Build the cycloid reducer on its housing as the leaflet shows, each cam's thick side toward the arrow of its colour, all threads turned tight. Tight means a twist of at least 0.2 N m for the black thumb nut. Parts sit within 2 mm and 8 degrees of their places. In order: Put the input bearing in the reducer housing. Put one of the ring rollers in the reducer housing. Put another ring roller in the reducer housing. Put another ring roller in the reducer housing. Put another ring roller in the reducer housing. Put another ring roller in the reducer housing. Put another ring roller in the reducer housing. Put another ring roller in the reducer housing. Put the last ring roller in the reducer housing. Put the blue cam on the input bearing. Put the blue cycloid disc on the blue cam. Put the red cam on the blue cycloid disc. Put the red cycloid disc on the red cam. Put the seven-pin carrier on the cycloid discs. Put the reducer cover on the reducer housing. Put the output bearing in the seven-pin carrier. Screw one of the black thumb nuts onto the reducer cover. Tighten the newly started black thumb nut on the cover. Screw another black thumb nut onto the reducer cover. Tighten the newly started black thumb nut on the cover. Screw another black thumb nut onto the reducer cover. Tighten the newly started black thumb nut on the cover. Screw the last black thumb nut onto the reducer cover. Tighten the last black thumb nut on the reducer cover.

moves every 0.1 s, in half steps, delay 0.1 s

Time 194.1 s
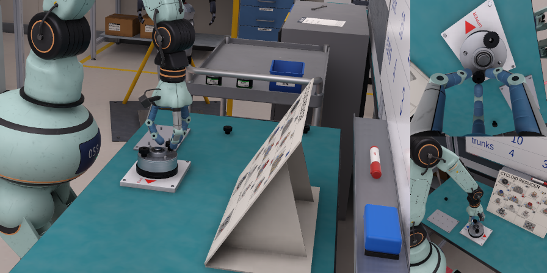C520 R486640632500600500456500590029t500477646i520511646m480511646e449505661

Rt500505500m504498500
Ri496498500m504498500
R500500500501500498500t500499500m499500500
Rt500504498i496498498m504497498
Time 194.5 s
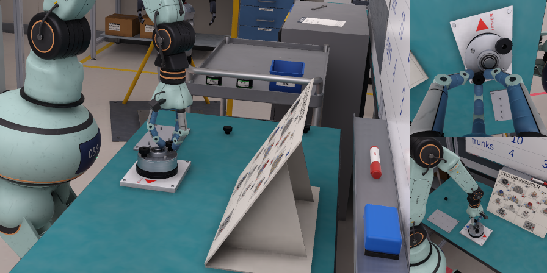C520 R486641632500600500440500580022t500481647i516509647m483510647e449506661

Rt500510495i490494494m511494494
Rt500513494i486492492m516491492
R500500500500528500500t500510496i489494494m512493494
R500500500500574500500
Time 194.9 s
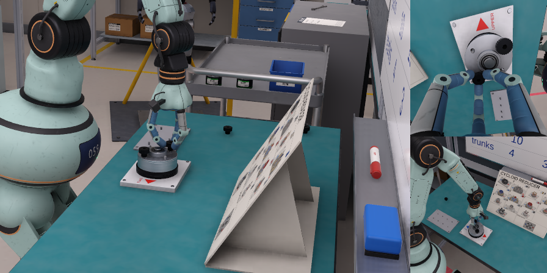C520 R486641632500600501440500580019t500483646i515508646m484509646e449506661

R500500500500606500500
R500500500500618500500t500510496i488494494m512492494
R500500500500620500500t500511495i486493493m514491493
R500500500500620500500t500513494i485491491m515490491
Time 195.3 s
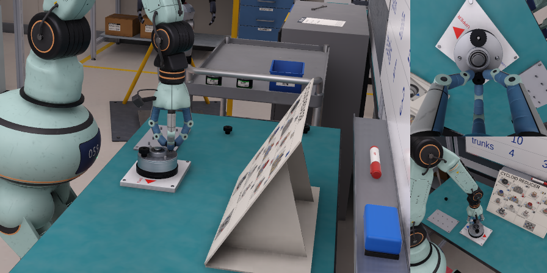C520 R486641632501600500506500600019t500483646i515509646m484510646e449505661

R500500500500620500500i484491491m516489491
R500500500502620501500
R501500498502618501500
R501500498500618500500
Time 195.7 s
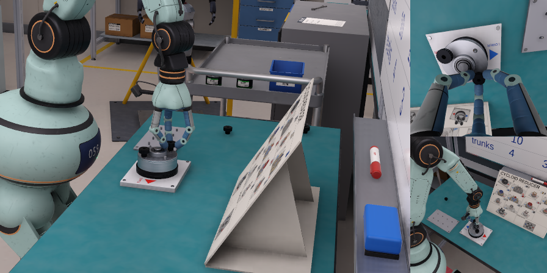C520 R486641632500600500582500557019t500483646i515509646m484509646e449506661

R500500500500618500500
R500500500500618500500
R501500498500620500500
R501500498500620500500
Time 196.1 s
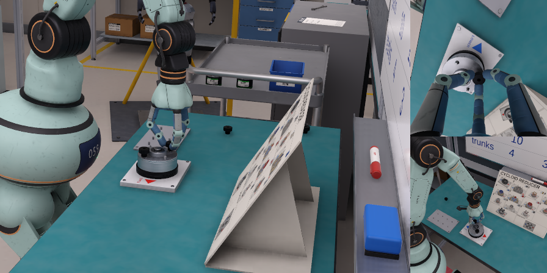C520 R486641632499600500592501461019t500483646i515508646m485509646e450506661

R499500497501618498500
R498500499501620498500
R500500500500620500500i482492490m514489491
R500500500500618500500
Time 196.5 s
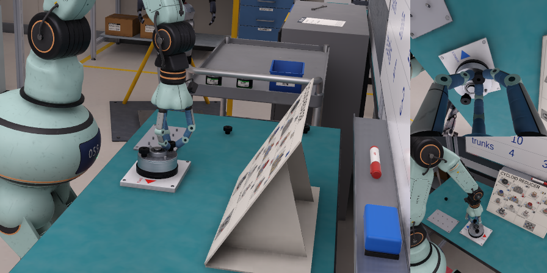C520 R486641632500600500538500407018t500483646i516508646m486509646e449506661

R498500499500618500500
R498500499500618500500
R500500500500618500500
R498500499500618500500
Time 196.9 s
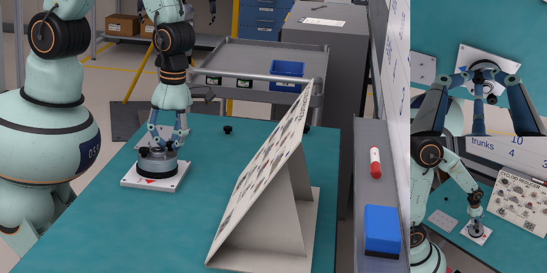C520 R486641632500600500451500413018t500483646i515508646m485509646e449506661

R498500499500618500500
R500500500500620500500
R500498500500618500500t500507497i492496496m508495496
R500496500500618500500t500499500i500500501m501500500
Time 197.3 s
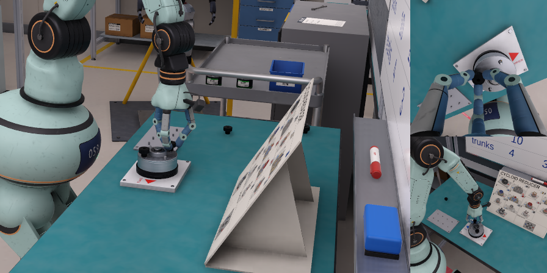C520 R486641632500600501401500484018t500483646i515508646m484508646e449506661

R500494500500564500500t500498500i502501500m499501500
R500492500500470500500t500496500i503502500m497501500
R500494500500404500500
R500498500499384502500
